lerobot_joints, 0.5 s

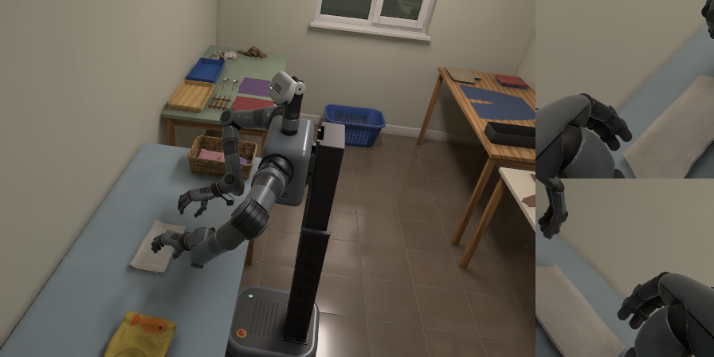R joints 64 39 -112 124 -20 -78 113, 418 58 915, 41 15 -90, 83 35 44, 50, tips 17 14 124, 27 79 124, 6 80 125, -16 80 121. L joints 33 106 -87 125 -64 -24 148, 428 292 913, 31 -9 -95, -91 27 -32, 49, tips 17 -14 124, 27 -79 125, 6 -80 124, -16 -80 121. Torso joints 711. Base. Camera -18 1423 2098, 7 -82 -57, -98 -15 9
{"right_j1.pos": 64.0, "right_j2.pos": 39.4, "right_j3.pos": -111.7, "right_j4.pos": 123.5, "right_j5.pos": -20.2, "right_j6.pos": -78.2, "right_j7.pos": 112.9, "right_grip.pos": 52, "right_thumb_x.pos": 16.7, "right_thumb_y.pos": 13.7, "right_thumb_z.pos": 123.6, "right_index_x.pos": 26.5, "right_index_y.pos": 79.4, "right_index_z.pos": 124.4, "right_middle_x.pos": 5.6, "right_middle_y.pos": 80.0, "right_middle_z.pos": 124.9, "right_ring_x.pos": -15.6, "right_ring_y.pos": 80.3, "right_ring_z.pos": 121.4, "left_j1.pos": 33.4, "left_j2.pos": 105.8, "left_j3.pos": -87.4, "left_j4.pos": 124.5, "left_j5.pos": -64.1, "left_j6.pos": -24.1, "left_j7.pos": 148.2, "left_grip.pos": 51, "left_thumb_x.pos": 16.6, "left_thumb_y.pos": -13.6, "left_thumb_z.pos": 123.5, "left_index_x.pos": 26.5, "left_index_y.pos": -79.4, "left_index_z.pos": 124.6, "left_middle_x.pos": 5.6, "left_middle_y.pos": -79.5, "left_middle_z.pos": 124.2, "left_ring_x.pos": -15.6, "left_ring_y.pos": -80.2, "left_ring_z.pos": 121.1, "t1.pos": 711.0, "forward.pos": 0.0, "left.pos": 0.0, "turn_left.pos": 0.0}

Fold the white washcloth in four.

{"right_j1.pos": 70.7, "right_j2.pos": 44.2, "right_j3.pos": -109.2, "right_j4.pos": 120.0, "right_j5.pos": -12.1, "right_j6.pos": -56.6, "right_j7.pos": 107.2, "right_grip.pos": 52, "right_thumb_x.pos": 16.8, "right_thumb_y.pos": 13.2, "right_thumb_z.pos": 123.5, "right_index_x.pos": 26.6, "right_index_y.pos": 79.5, "right_index_z.pos": 124.4, "right_middle_x.pos": 5.6, "right_middle_y.pos": 80.1, "right_middle_z.pos": 124.8, "right_ring_x.pos": -15.9, "right_ring_y.pos": 80.5, "right_ring_z.pos": 121.4, "left_j1.pos": 45.9, "left_j2.pos": 104.0, "left_j3.pos": -94.8, "left_j4.pos": 131.3, "left_j5.pos": -9.9, "left_j6.pos": -18.8, "left_j7.pos": 95.5, "left_grip.pos": 52, "left_thumb_x.pos": 16.7, "left_thumb_y.pos": -13.3, "left_thumb_z.pos": 123.5, "left_index_x.pos": 26.6, "left_index_y.pos": -79.5, "left_index_z.pos": 124.6, "left_middle_x.pos": 5.6, "left_middle_y.pos": -79.6, "left_middle_z.pos": 124.2, "left_ring_x.pos": -15.6, "left_ring_y.pos": -79.7, "left_ring_z.pos": 121.1, "t1.pos": 711.0, "forward.pos": -0.1, "left.pos": 0.0, "turn_left.pos": 0.0}
